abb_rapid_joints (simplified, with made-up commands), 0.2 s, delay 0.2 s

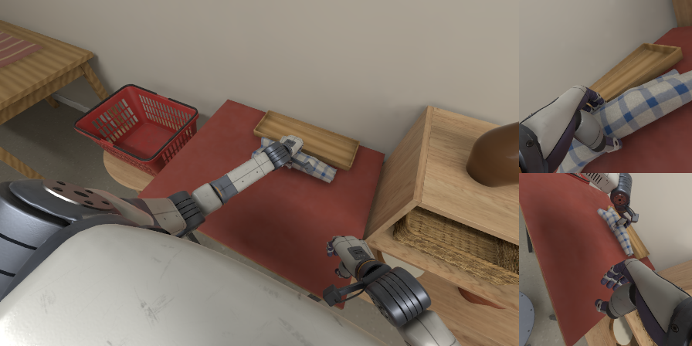R joints 5 36 -51 130 12 -68 24, 339 -64 101, 0 0 -100, 78 62 0, 31, tips 15 24 124, 21 70 125, 4 70 125, -12 70 121, -28 71 109. L joints 21 16 -27 73 -4 -38 35, 663 196 32, 28 1 -96, -96 -1 -28, 56, tips 17 0 124, 21 -71 126, 4 -70 126, -13 -68 122, -27 -67 109. Torso joints 829. Base. Head 30 56. Camera 112 36 729, 49 28 -82, 50 -87 0
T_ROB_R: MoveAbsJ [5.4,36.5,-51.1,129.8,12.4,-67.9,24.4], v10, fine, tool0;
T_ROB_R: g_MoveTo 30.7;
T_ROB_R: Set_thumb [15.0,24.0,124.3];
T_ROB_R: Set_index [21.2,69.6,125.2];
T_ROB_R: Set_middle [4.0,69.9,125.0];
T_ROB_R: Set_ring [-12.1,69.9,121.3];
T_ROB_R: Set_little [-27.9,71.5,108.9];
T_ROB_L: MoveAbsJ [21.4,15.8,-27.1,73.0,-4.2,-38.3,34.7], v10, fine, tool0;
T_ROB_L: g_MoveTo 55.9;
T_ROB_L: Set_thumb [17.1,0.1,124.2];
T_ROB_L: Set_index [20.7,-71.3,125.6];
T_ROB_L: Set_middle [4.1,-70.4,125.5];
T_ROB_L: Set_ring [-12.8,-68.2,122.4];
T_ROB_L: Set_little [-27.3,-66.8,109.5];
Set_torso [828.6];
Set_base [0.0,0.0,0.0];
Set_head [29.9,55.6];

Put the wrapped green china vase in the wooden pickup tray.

T_ROB_R: MoveAbsJ [5.3,36.6,-51.1,129.9,12.3,-67.8,24.4], v10, fine, tool0;
T_ROB_R: Set_thumb [15.0,24.0,124.1];
T_ROB_R: Set_index [21.2,70.1,125.1];
T_ROB_R: Set_middle [4.1,70.4,125.1];
T_ROB_R: Set_little [-27.9,71.5,108.8];
T_ROB_L: MoveAbsJ [22.0,17.5,-26.8,79.5,-1.3,-44.5,33.0], v200, fine, tool0;
T_ROB_L: g_MoveTo 40.9;
T_ROB_L: Set_thumb [16.9,-34.2,121.6];
T_ROB_L: Set_index [20.1,-54.6,120.9];
T_ROB_L: Set_middle [4.7,-62.2,122.7];
T_ROB_L: Set_ring [-12.5,-62.1,120.5];
T_ROB_L: Set_little [-27.4,-64.7,108.6];
Set_base [0.0,-0.2,0.0];
Set_head [29.8,55.6];
